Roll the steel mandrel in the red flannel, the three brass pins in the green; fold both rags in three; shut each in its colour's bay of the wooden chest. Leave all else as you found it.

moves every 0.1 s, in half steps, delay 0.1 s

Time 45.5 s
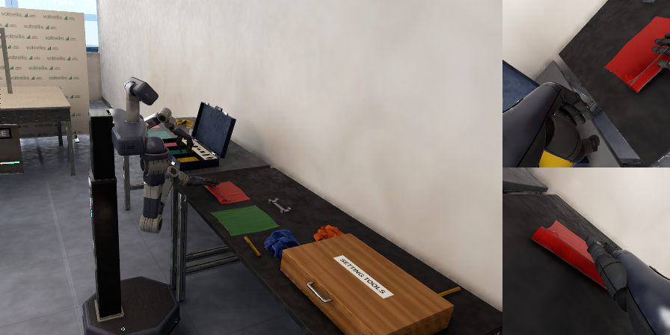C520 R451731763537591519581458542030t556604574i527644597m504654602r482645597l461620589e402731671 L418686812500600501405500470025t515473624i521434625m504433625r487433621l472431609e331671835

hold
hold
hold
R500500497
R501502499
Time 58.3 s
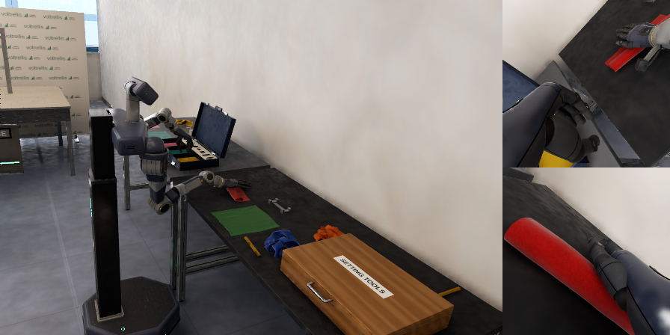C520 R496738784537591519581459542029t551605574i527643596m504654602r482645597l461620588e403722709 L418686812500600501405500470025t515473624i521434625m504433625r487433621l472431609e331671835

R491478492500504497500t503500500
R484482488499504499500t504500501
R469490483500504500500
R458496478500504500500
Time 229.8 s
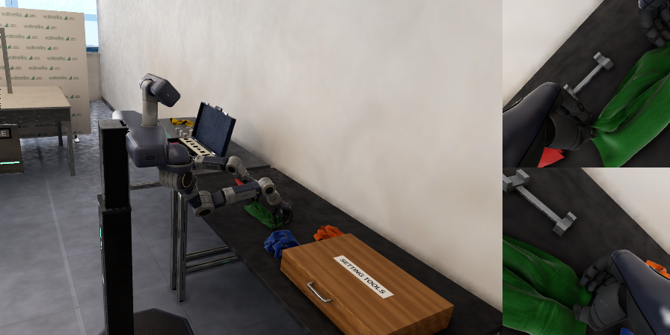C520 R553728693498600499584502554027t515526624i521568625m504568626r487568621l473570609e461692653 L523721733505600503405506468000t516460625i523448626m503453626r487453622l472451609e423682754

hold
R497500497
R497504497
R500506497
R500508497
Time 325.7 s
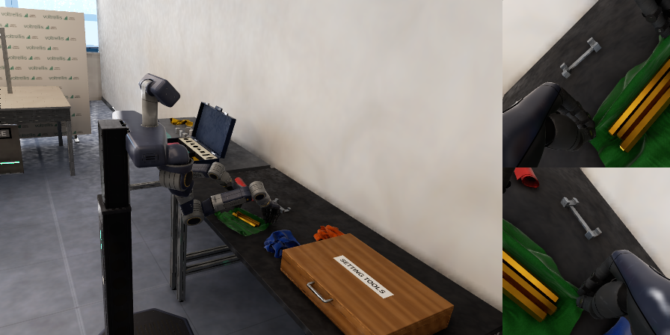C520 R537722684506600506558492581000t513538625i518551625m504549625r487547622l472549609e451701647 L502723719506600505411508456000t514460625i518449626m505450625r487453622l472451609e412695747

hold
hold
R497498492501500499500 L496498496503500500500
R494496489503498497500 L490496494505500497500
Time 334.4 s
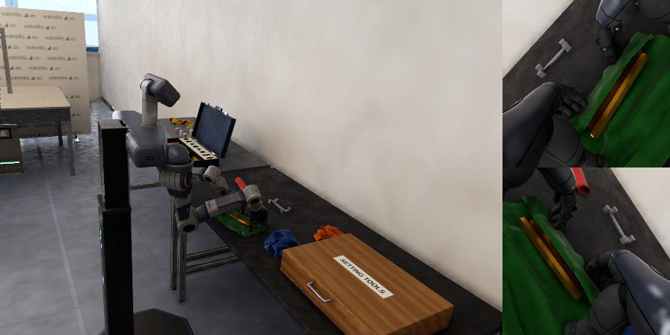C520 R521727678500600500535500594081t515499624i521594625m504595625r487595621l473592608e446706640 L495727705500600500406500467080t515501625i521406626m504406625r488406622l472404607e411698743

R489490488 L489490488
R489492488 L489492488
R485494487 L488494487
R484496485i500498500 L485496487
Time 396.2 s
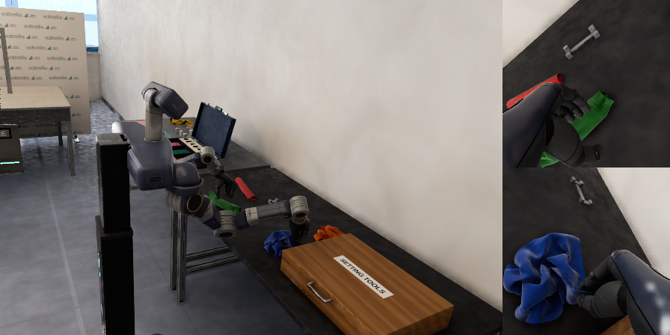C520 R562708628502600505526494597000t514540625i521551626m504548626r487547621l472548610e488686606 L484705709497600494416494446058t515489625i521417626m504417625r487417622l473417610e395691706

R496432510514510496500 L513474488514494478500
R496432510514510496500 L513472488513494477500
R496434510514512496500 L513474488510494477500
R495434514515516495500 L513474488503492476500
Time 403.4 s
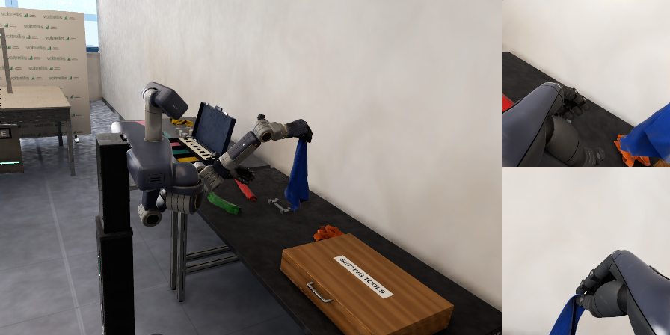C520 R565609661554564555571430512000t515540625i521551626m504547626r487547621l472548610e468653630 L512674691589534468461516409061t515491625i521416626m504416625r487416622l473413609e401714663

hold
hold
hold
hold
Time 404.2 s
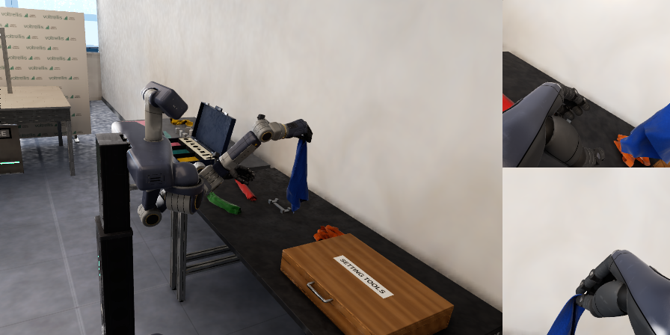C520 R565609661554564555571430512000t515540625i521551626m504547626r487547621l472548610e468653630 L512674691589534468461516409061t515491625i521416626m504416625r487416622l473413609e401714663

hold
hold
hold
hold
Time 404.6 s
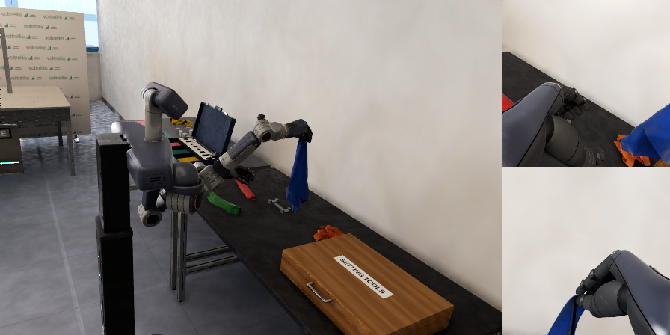C520 R565609661554564555571430512000t515540625i521551626m504547626r487547621l472548610e469653630 L512674691589534468461516409061t515491625i521416626m504416625r487416622l473413609e401714663

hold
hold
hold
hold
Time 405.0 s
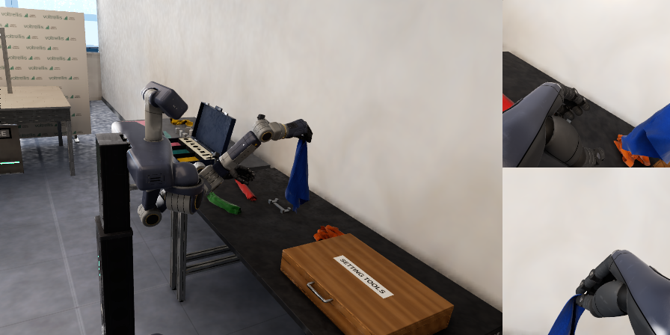C520 R565609661554564555571430512000t515540625i521551626m504547626r487547621l472548610e468653630 L512674691589534468461516409061t515491625i521416626m504416625r487416622l473413609e401714663

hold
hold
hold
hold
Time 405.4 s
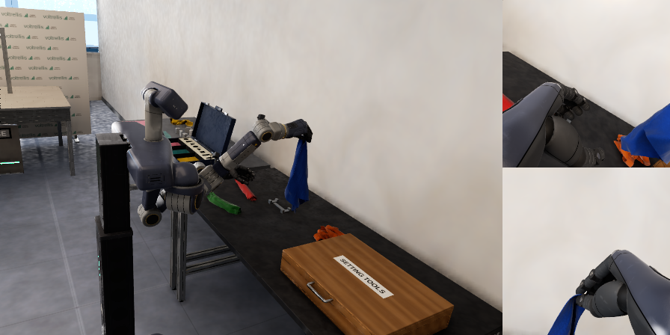C520 R565609661554564555571430512000t515540625i521551626m504547626r487547621l472548610e469653630 L512674691589534468461516409061t515491625i521416626m504416625r487416622l473413609e401714663

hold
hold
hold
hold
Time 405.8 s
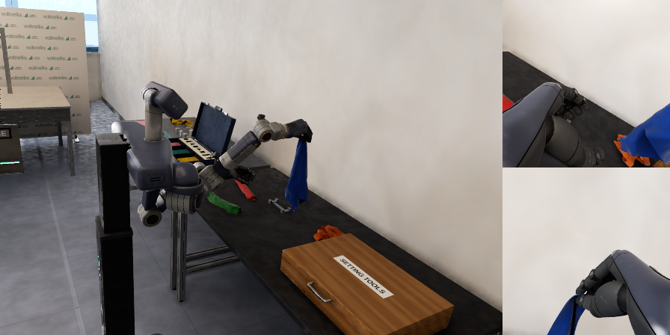C520 R565609661554564555571430512000t515540625i521551626m504547626r487547621l472548610e468653630 L512674691589534468461516409061t515491625i521416626m504416625r487416622l473413609e401714663

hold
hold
R498498496500498500500 L501498496500502500500t500496500i500502500m500503500r500503500l500505500
R500498494500494500500 L508498494499502499500t500488500i500511500m500512500r500511500l500512500
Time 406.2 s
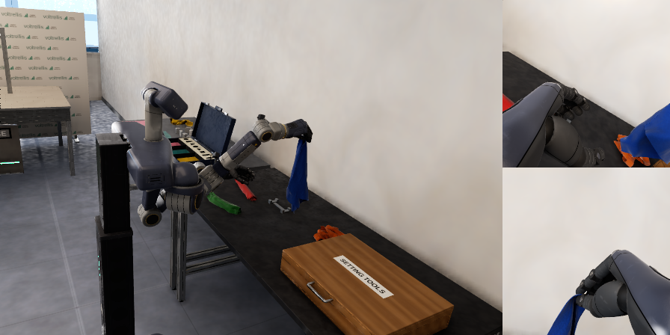C520 R565609661554564555571430512000t515540625i521551626m504547626r487547621l472548610e469653630 L512674691589534468461516409061t515491625i521416626m504416625r487416622l473413609e401714664

R500498494500488500500 L514498491496504499500t500488500l500507500
R500498494500484500500 L518498489496506499500t500499500i500500499m500501500r500505499l500503500
R498498493500482500500 L519496490496504499500t500493499i500503499m500501500r500503499l500503500
R498498493500482500500 L519496490496504499500t500498500i500503500m500502500l500503500
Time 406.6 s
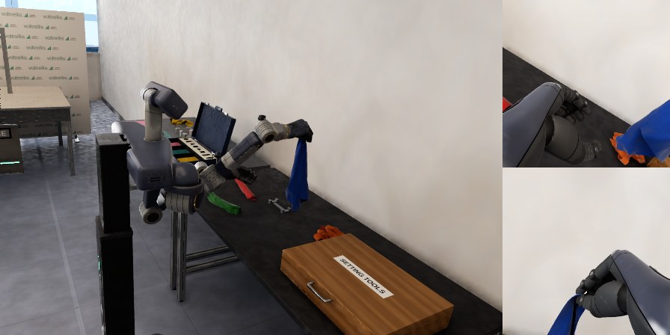C520 R565609661548565559569431519000t515540625i521551626m504547626r487547621l472548610e472652629 L516674690588533464458514410044t515482625i521423625m504424625r487426622l473422609e402713670

R500498494500482500500 L518496489497506497500t500494499i500506500m500503500
R500498494501482501500 L518496489497506497500t501488498i500509499m500506499
R498500493501484501500 L518498489496504499500t500497500i500502500m500501500e509490532
R498498493500484500500 L519496490496504499500t500503501i500499500
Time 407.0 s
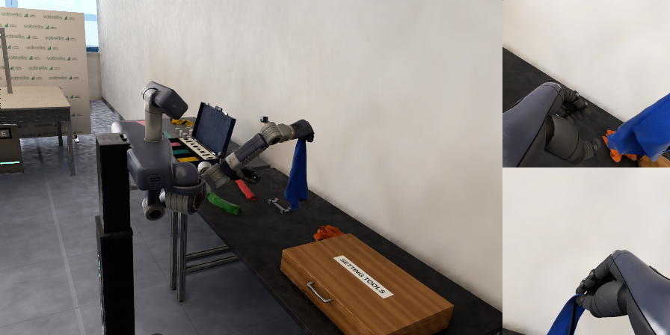C520 R564609660540565565567431528000t515540625i521551626m504547626r487547621l472548610e475650629 L520673688587531460455512411033t515476624i521429625m504427625r487427621l473425609e403712675

R498498496500482500500 L519496490496506499500
R500498494501482499500 L518496489497506497500
R500498494501482499500e518486495 L519498488497504497500
R500498494500482500500 L519496488496504499500
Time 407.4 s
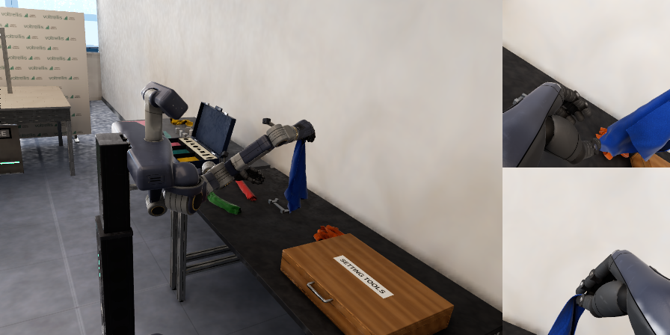C520 R564609660532564569562430536000t515540625i521551626m504548626r487547621l472548610e480648627 L524673686585528456452510413035t515478625i521428625m504428625r487427621l473425609e405710681

R497498495501482501500 L519496490496506499500
R498500493501484501500 L519496490496506499500
R498500496500484500500 L519498490496504499500
R500498494500482500500 L518496489496504499500
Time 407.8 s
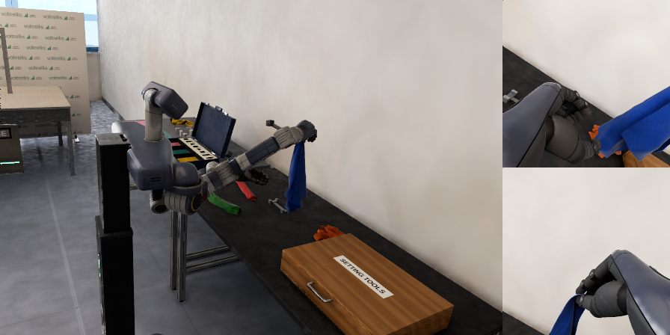C520 R564609660521564574557431544000t515540625i521551626m504548626r487547621l472548610e485644626 L529672684583526451448507415036t515478625i521428625m504428625r487427621l473425609e409708686

R500498494500482500500 L518496489497506497500
R500498494500484500500 L519496490497506497500
R498498496500484500500 L519498490496504499500
R498498496500482500500 L518496489496504499500
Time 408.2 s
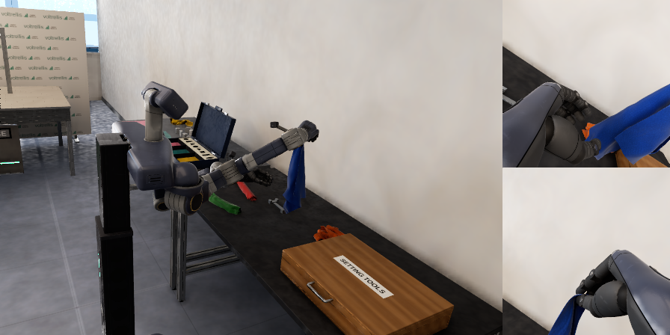C520 R564609659511565576550431552000t514540625i521551626m504548626r487547621l472548610e490641623 L534672682582523447445505417036t515478625i521428625m504428625r487427621l473425609e413706689

R500498494500486500500 L514498491496504499500
R498498496500490500500 L509498492
L504498496499502499500
hold
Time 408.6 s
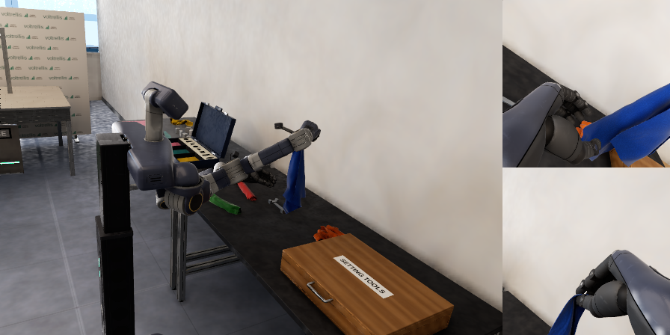C520 R564609659504565576545431557000t514540625i521551626m504548626r487547621l472548610e493640621 L537671680581521445443503418036t515478625i521428625m504428625r487427621l473425609e414705690

hold
hold
hold
hold
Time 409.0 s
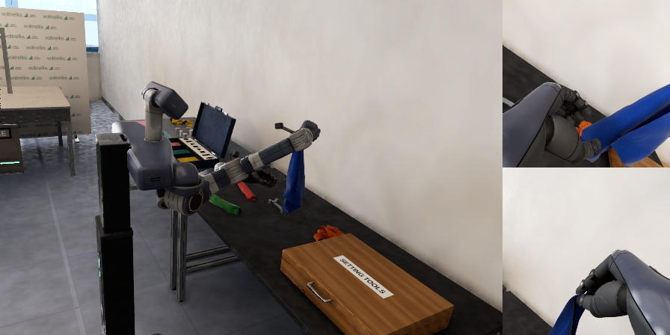C520 R563609659504565576545431556000t514540625i521551626m504548626r487547621l472548610e493640621 L537671680580521444442503418036t515478625i521428625m504428625r487427621l473425609e414705690

L499498499
hold
hold
hold
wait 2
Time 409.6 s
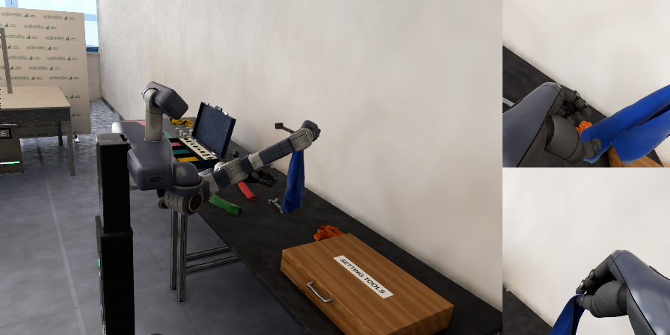C520 R563609659504565576545431556000t514540625i521551626m504548626r487547621l472548610e493640621 L537671681580521444442503418036t515478625i521428625m504428625r487427621l473425609e414705690

hold
hold
hold
hold
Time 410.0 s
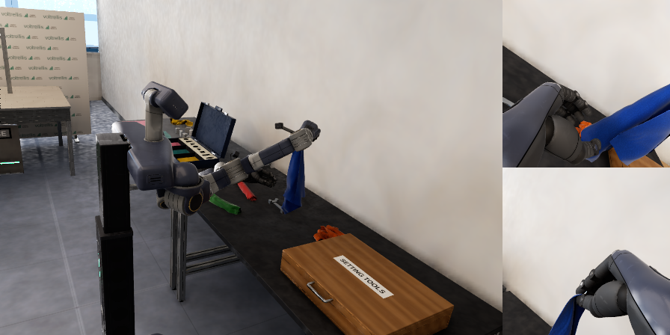C520 R563609659504565576545431556000t514540625i521551626m504548626r487547621l472548610e493640621 L537671681580521444442503418036t515478625i521428625m504428625r487427621l473425609e414705690

hold
hold
hold
hold
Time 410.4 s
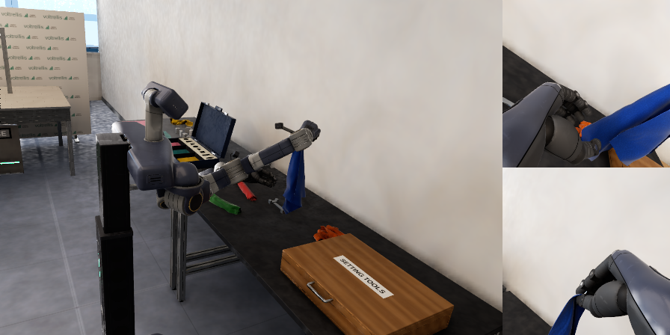C520 R563609659504565576545431556000t514540625i521551626m504548626r487547621l472548610e493640621 L537671681580521444442503418036t515478625i521428625m504428625r487427621l473425609e414705690

hold
hold
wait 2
L503492497500504500500t500498500i500501500m500502500r500501500l500502500
L505482497499512499500t500496499m500501500r500503500l500503500
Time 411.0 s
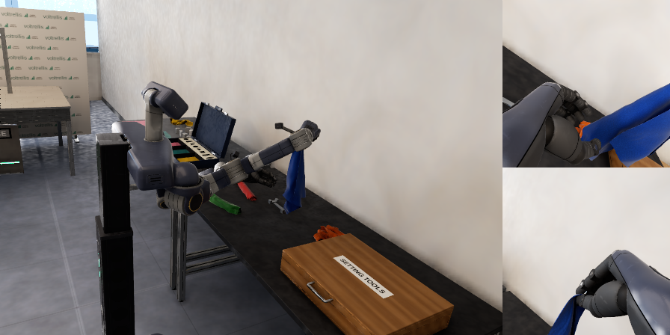C520 R563609659504565576545431556000t514540625i521551626m504548626r487547621l472548610e493640621 L537671680580521443442503419035t515478625i521428625m504428625r487427621l473425609e415704691

L508474494497518497500t500490498i500504499m500502499e506460556
L511468494494522498500t500497499i500501500m500501500
L514468491494524498500t500494499i500503500m500502500
L513470488494524498500t500502501i500499501m500500501
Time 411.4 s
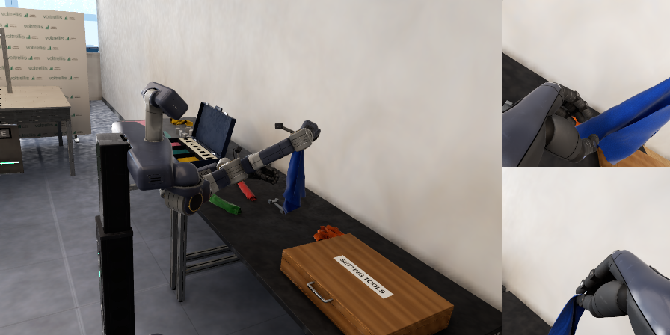C520 R563609659504565576545431556000t514540625i521551626m504548626r487547621l472548610e493640621 L540665679570517430429501429027t515472623i521430625m504430625r487430621l473428609e416694704

L513474485494524498500t500504501
L513476482494524498500i500499500
L514480481494524498500
L516486476494522498500
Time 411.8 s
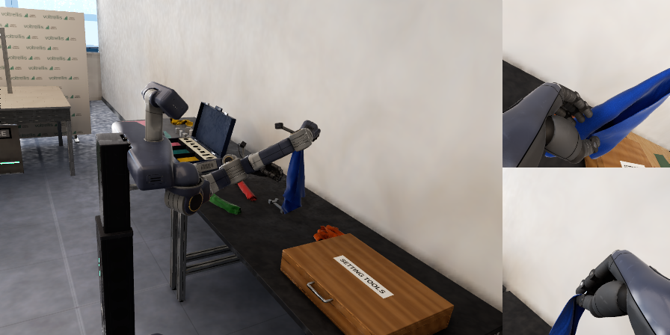C520 R563609659504565576545431556000t514540625i521551626m504548626r487547621l472548610e493640621 L543660675556513418418500443031t515475624i521430625m504430626r487430621l473428609e420684712

L517488469497516497500t500501500e533490500
L518490462497512497500e531490498
L519492458499510499500e532492497
L519492458499508499500
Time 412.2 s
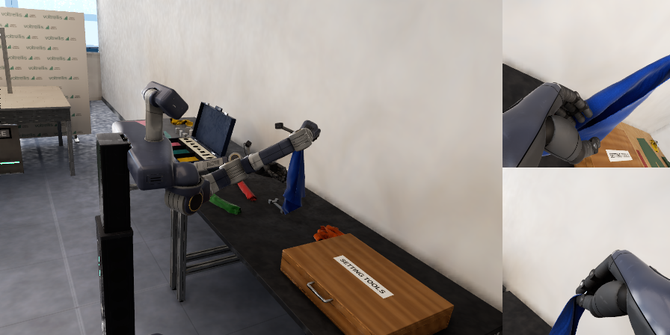C520 R563609659504565576545431556000t514540625i521551626m504548626r487547621l472548610e493640621 L547658668547510412412500453031t515476624i521430625m504430626r487430621l473428609e427682712

L515494465499508499500
L511500475500506500500
L505514486500504500500
L501528493
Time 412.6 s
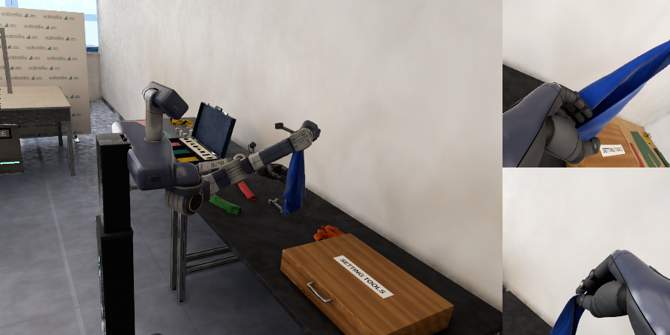C520 R563609659504565576545431556000t514540625i521551626m504548626r487547621l472548610e493640621 L549659662543509410410500457031t515476624i521430625m504430626r487430621l473428609e431683710

L498536496
L497538497
L499538499
L499536499
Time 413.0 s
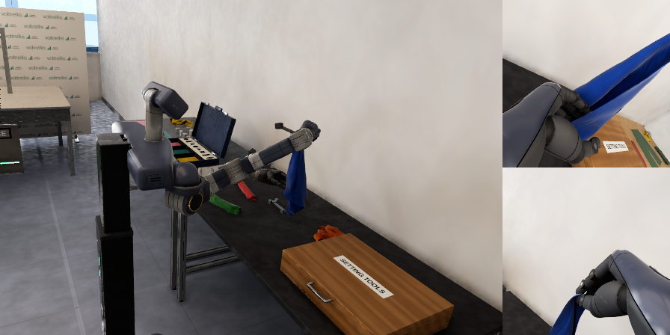C520 R563609659504565576545431556000t514540625i521551626m504548626r487547621l472548610e493640621 L549667662543509410410500457031t515476624i521430625m504430626r487430621l473428609e430689705

L499528499e497512489
L499520499
hold
L497502497
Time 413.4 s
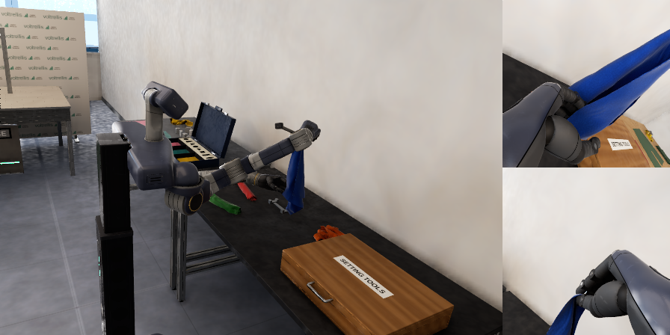C520 R563609659504565576545431556000t514540625i521551626m504548626r487547621l472548610e493640621 L549672663543509410410500457031t515476624i521430625m504430626r487430621l473428609e429691703

hold
hold
hold
hold
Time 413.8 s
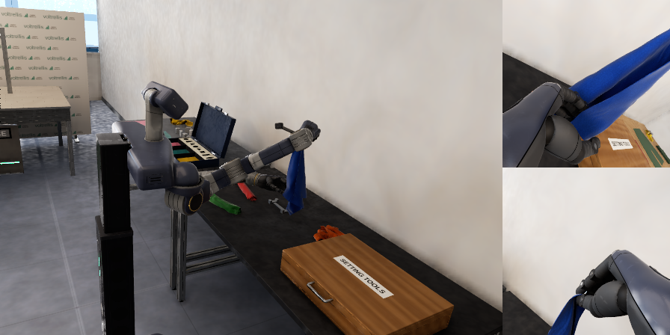C520 R563609659504565576545431556000t514540625i521551626m504548626r487547621l472548610e493640621 L549672663543509410410500457031t515476624i521430625m504430626r487430621l473428609e429691703

hold
hold
hold
hold
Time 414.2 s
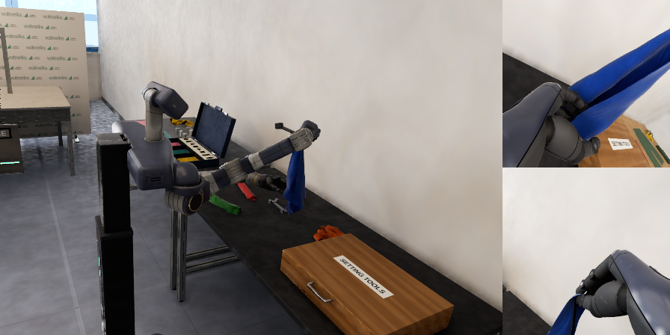C520 R563609659504565576545431556000t514540625i521551626m504548626r487547621l472548610e493640621 L549672663543509410410500457031t515476624i521430625m504430626r487430621l473428609e429691703

hold
hold
hold
hold
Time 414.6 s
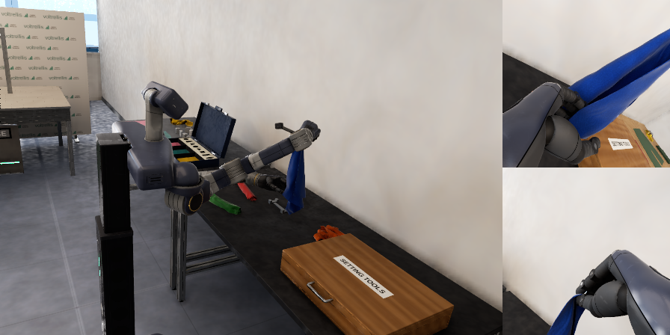C520 R563609659504565576545431556000t514540625i521551626m504548626r487547621l472548610e493640621 L549672663543509410410500457031t515476624i521430625m504430626r487430621l473428609e429691703

hold
hold
hold
hold
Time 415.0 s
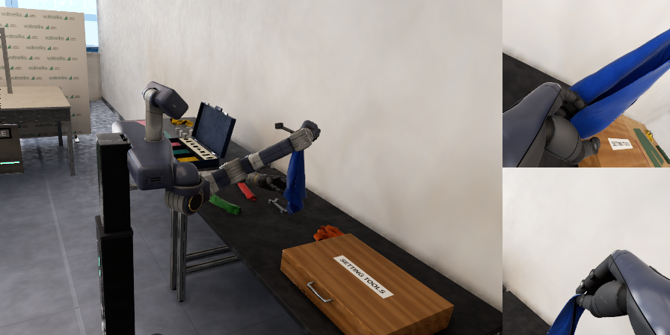C520 R563609659504565576545431556000t514540625i521551626m504548626r487547621l472548610e493640621 L549672663543509410410500457031t515476624i521430625m504430626r487430621l473428609e429691703

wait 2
Lt500495500i500504500m500506500r500504500l500505500
L500498497
Li500504500r500504500l500505500
Lt500496500i500504500m500506499r500504500l500505500
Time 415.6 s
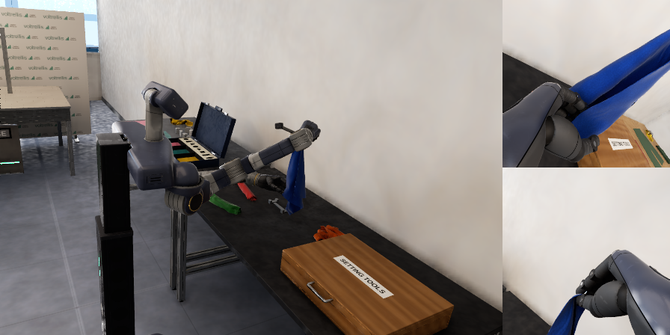C520 R563609659504565576545431556000t514540625i521551626m504548626r487547621l472548610e493640621 L550672663543509410410500457022t515472624i521434625m504435626r487434621l472432609e429691703

L499498499t500496500i500504500m500506500r500504500l500505500
Li500504500r500504500l500505500
Lt500496500i500504500m500505500r500504500l500505500
Lt500496500i500504500m500506500r500504500l500505500
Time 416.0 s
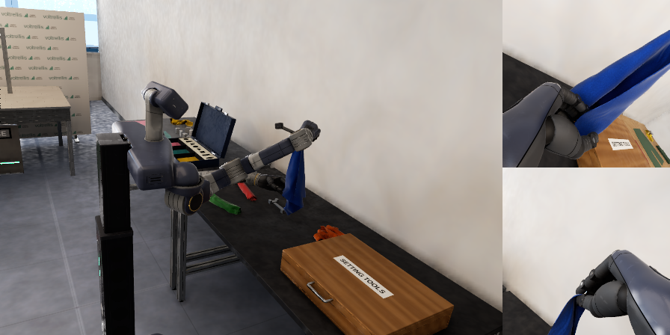C520 R563609659504565576545431556000t514540625i521551626m504548626r487547621l472548610e493640621 L550672663543509410410500457013t515468624i521438625m504441626r487439621l472438609e429691703

Lt500496500i500504500r500504500l500505500
Lt500496500i500505500m500505500r500504500l500505500
Lt500496500i500505500m500506500r500504500l500505500
Lt500496500i500505500m500506500r500504500l500505500
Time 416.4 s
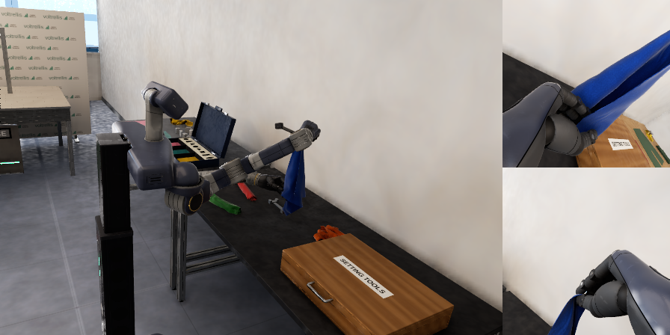C520 R563609659504565576545431556000t514540625i521551626m504548626r487547621l472548610e493640621 L550672663543509410410500457002t515463624i521444625m504448626r487443621l472445609e429691703

Lt500496500i500505500m500506500r500504500l501505500
Lt500496500i500505500r500505500l501505500
Lt499494500i500505499r500505500
Lt500493499i500506498r500505500
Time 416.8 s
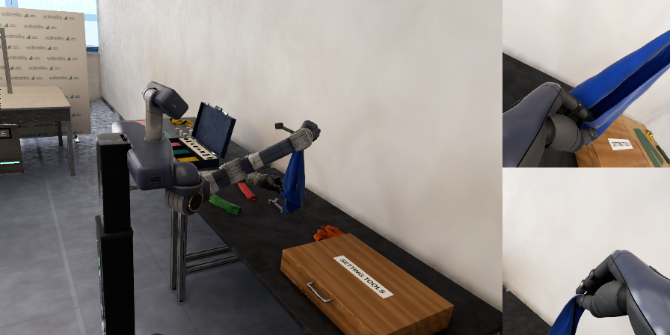C520 R563609659504565576545431556000t514540625i521551626m504548626r487547621l472548610e493640621 L550672663543509410410500457000t515462625i521448626m504452627r487449621l473451609e429691703

Li499504499m500503498r500504500
Lt501487495i499508497m500505497
Lt502480492i498512496m501507496
Lt502476490i498514495m501507496
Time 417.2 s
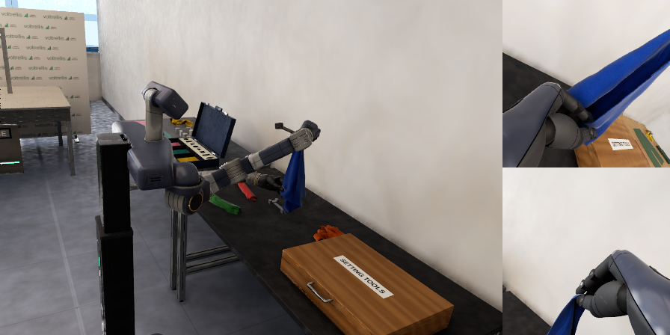C520 R563609659504565576545431556000t514540625i521551626m504548626r487547621l472548610e493640621 L550672663543509410410500457000t515461625i521449626m503452626r487453621l473451609e429691703

hold
Lm501507496
L500498497
L501500499
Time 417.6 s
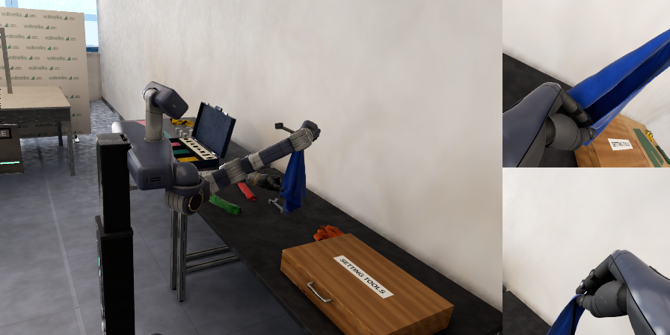C520 R563609659504565576545431556000t514540625i521551626m504548626r487547621l472548610e493640621 L550672663543509410410500457000t514460625i519449625m504452626r487453621l473451609e429691703

hold
hold
L500498497
hold
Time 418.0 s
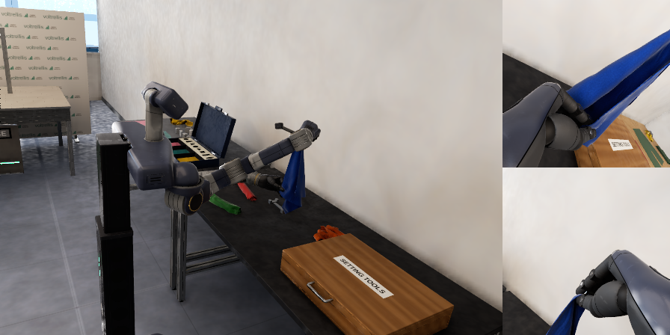C520 R563609659504565576545431556000t514540625i521551626m504548626r487547621l472548610e493640621 L550672663543509410410500457000t514460625i519450625m504453626r487453621l473451609e430691703

L501498499
hold
hold
hold
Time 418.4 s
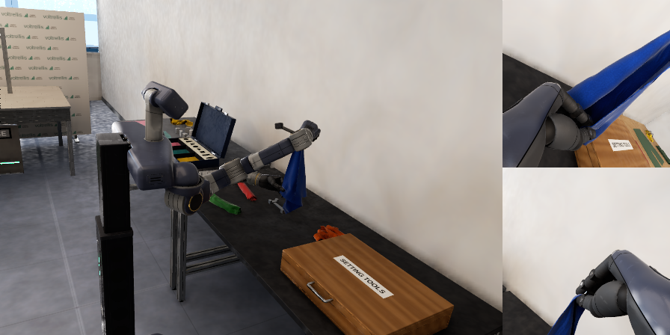C520 R563609659504565576545431556000t514540625i521551626m504548626r487547621l472548610e493640621 L550672663543509410410500457000t513461625i519451625m504452626r487453621l473451609e430691703

hold
hold
hold
hold
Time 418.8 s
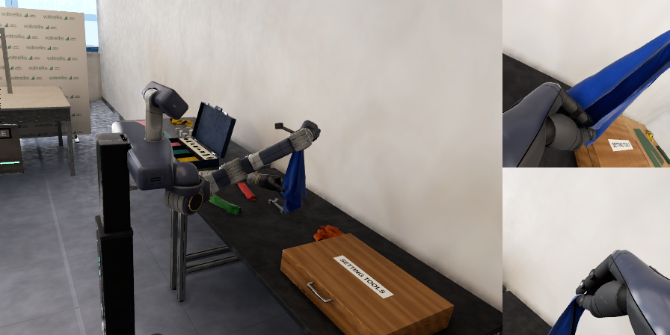C520 R563609659504565576545431556000t514540625i521551626m504548626r487547621l472548610e493640621 L550672663543509410410500457000t513461625i519451625m504453626r487453621l473451609e430691703

hold
hold
L499500499
hold
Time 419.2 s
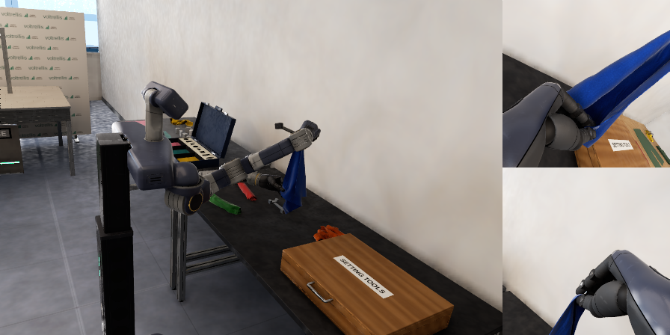C520 R563609659504565576545431556000t514540625i521551626m504548626r487547621l472548610e493640621 L550672663543509410410500457000t513461625i519450625m504452626r487453621l473451609e430691703

hold
hold
hold
hold
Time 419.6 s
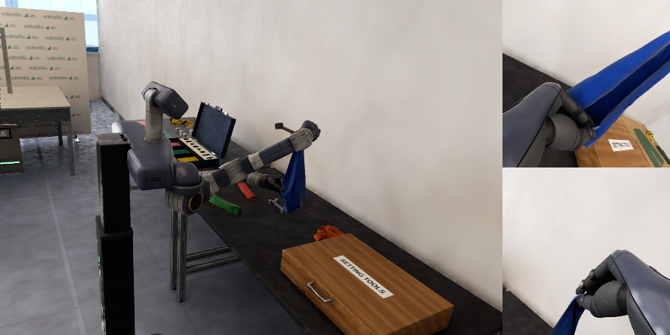C520 R563609659504565576545431556000t514540625i521551626m504548626r487547621l472548610e493640621 L550672663543509410410500457000t513461625i519450625m504452626r487453621l473451609e430691703

hold
hold
hold
hold
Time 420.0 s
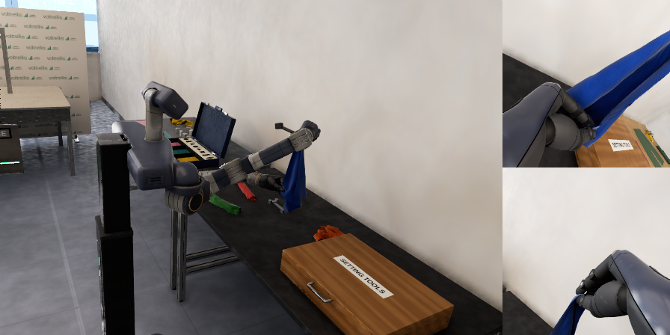C520 R563609659504565576545431556000t514540625i521551626m504548626r487547621l472548610e493640621 L550672663543509410410500457000t513461625i519450625m504452626r487453621l473451609e430691703

hold
R501498493500502500500 L497494503504500501500
R505498488497504500500 L496488510511498502500
R510498482493506499500 L495480517520498502500
R511498478491508498500 L494476522523498502500
